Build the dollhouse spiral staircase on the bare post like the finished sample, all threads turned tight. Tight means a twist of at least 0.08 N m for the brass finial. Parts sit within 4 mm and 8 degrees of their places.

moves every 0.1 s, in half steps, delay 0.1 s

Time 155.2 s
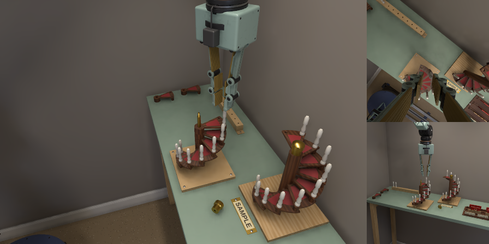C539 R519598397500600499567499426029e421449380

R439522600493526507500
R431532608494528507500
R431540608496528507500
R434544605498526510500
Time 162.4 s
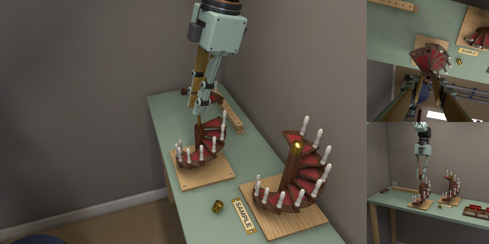C539 R503600392476597491533499406027e426455380

R500524500
R500522500
R500516500
R500510500
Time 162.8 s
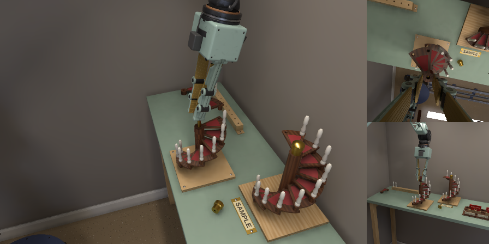C539 R503605392475596491533500406027e428458380

hold
hold
hold
R500508500
R500518500
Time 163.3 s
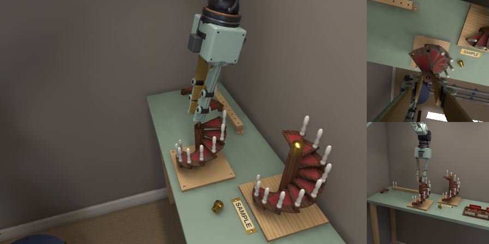C539 R503606392476597491533499406027e428458380

R500528500
R500530500
R500528500500500498500
R500522500500500498517
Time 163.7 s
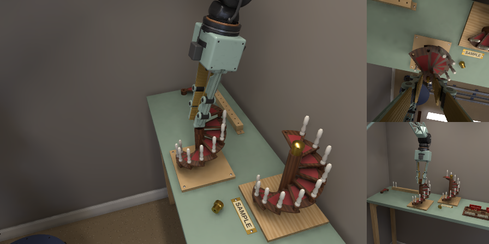C539 R503613392475596491533500406027e430462381

R500512500
hold
hold
hold
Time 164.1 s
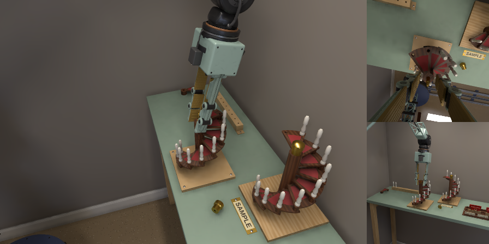C539 R503614392476597491533499406044e431462381

hold
R500484500
R502466500500502500500
R509444506500508500500
